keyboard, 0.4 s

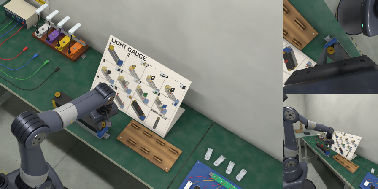R -29 1453 871, 0 100 0, -84 0 -53, 24. Base. Camera 1536, 8 81 58, 100 -9 0

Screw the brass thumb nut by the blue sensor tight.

> w1 e21 x24
